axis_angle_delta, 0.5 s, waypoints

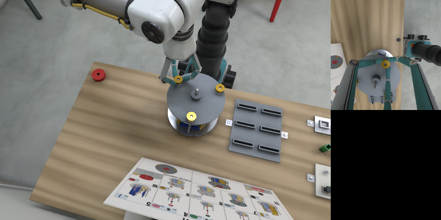R 427 -35 147, 0 0 -100, -89 45 0, 20, tips 0 -17 198, 14 3 198, -10 15 199. Camera 782 76 738, -37 -17 -91, -35 94 -3

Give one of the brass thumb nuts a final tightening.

position: 0.2 0.2 0.0; rotation: 0.03 -0.04 -1.00 9.1; gripper: 0.5; thumb: 0.1 1.5 -0.5; index: -2.1 0.5 -0.6; middle: 1.0 -2.7 -0.8
